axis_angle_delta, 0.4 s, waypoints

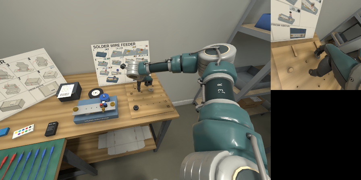R 550 -364 66, -1 -1 -100, 31 -95 0, 63, tips 15 8 125, 24 86 126, 6 86 126, -10 41 65, -21 39 59. Base. Head -31 44. Camera 124 -47 553, 61 -37 -70, -52 -86 0

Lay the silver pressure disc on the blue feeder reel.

position: -1.1 -6.5 -1.8; rotation: 0.35 -0.57 0.75 1.1; gripper: 6.4; thumb: 0.0 0.0 0.0; index: 0.0 0.0 0.0; middle: 0.0 0.0 0.0; ring: 0.0 0.0 0.0; little: 0.0 0.0 0.0
base: 0.0 0.0 0.0
head: 0.1 0.0
